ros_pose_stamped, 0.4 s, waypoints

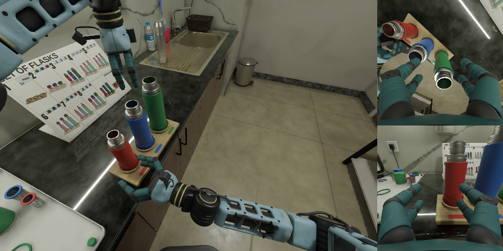R 340 152 937, 43 90 0, 90 -43 0, 69, tips 19 -42 131, 19 43 132, -19 42 131, -19 -43 132. L 561 169 1129, 2 0 -100, 96 27 2, 73, tips 19 45 131, 19 -44 131, -19 -44 131, -19 44 131. Base. Camera 134 -3 1367, 68 -2 -74, -3 -100 0
right_pose: {position: {x: 0.3403, y: 0.1518, z: 0.9370}, orientation: {x: -0.597, y: -0.377, z: -0.599, w: 0.377}}
right_gripper: {position: 0.0689}
right_thumb: {thumb_x: 0.0186, thumb_y: -0.0424, thumb_z: 0.1312}
right_index: {index_x: 0.0186, index_y: 0.0427, index_z: 0.1316}
right_middle: {middle_x: -0.0186, middle_y: 0.0421, middle_z: 0.1314}
right_ring: {ring_x: -0.0186, ring_y: -0.0427, ring_z: 0.1316}
left_pose: {position: {x: 0.5612, y: 0.1694, z: 1.1288}, orientation: {x: 0.602, y: 0.798, z: 0.006, w: 0.006}}
left_gripper: {position: 0.0725}
left_thumb: {thumb_x: 0.0188, thumb_y: 0.0446, thumb_z: 0.1310}
left_index: {index_x: 0.0186, index_y: -0.0442, index_z: 0.1311}
left_middle: {middle_x: -0.0186, middle_y: -0.0443, middle_z: 0.1312}
left_ring: {ring_x: -0.0186, ring_y: 0.0445, ring_z: 0.1311}
base: {forward: 0.0000, left: 0.0000, turn_left: 0.000}

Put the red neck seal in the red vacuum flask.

right_pose: {position: {x: 0.3396, y: 0.1529, z: 0.9372}, orientation: {x: -0.597, y: -0.377, z: -0.600, w: 0.377}}
right_gripper: {position: 0.0688}
right_thumb: {thumb_x: 0.0186, thumb_y: -0.0422, thumb_z: 0.1312}
right_index: {index_x: 0.0186, index_y: 0.0429, index_z: 0.1316}
right_middle: {middle_x: -0.0186, middle_y: 0.0430, middle_z: 0.1316}
right_ring: {ring_x: -0.0186, ring_y: -0.0429, ring_z: 0.1316}
left_pose: {position: {x: 0.4879, y: 0.2839, z: 1.1006}, orientation: {x: 0.599, y: 0.801, z: 0.000, w: 0.000}}
left_thumb: {thumb_x: 0.0188, thumb_y: 0.0444, thumb_z: 0.1310}
left_index: {index_x: 0.0186, index_y: -0.0446, index_z: 0.1311}
left_middle: {middle_x: -0.0186, middle_y: -0.0441, middle_z: 0.1312}
left_ring: {ring_x: -0.0186, ring_y: 0.0449, ring_z: 0.1310}
base: {forward: -0.0001, left: -0.0001, turn_left: 0.000}
